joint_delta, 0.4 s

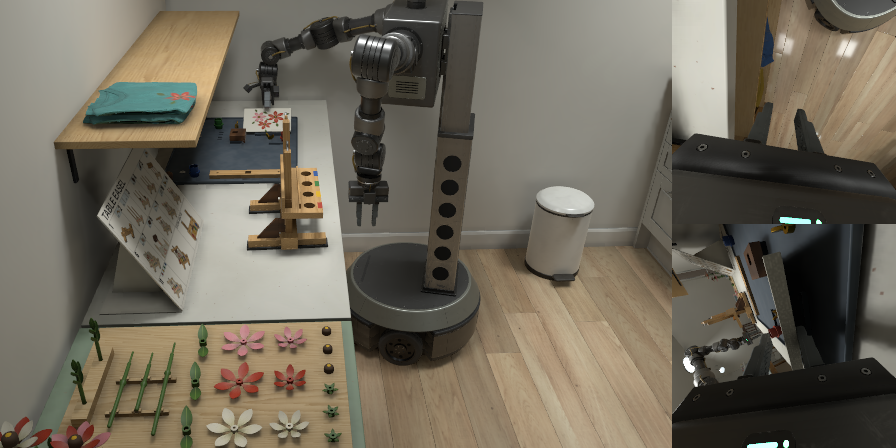R joints 75 18 -101 34 -60 67 -81, 607 -132 843, -23 87 -44, 12 -43 -90, 35. L joints -5 109 -79 133 -6 -25 -158, 104 537 789, 1 3 -100, -96 -27 -2, 31. Torso joints 711. Base. Camera -139 2141 1734, 17 -84 -51, -98 -21 1

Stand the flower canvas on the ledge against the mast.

R498500511505494489499473 L500500500499500501500500 B500500500
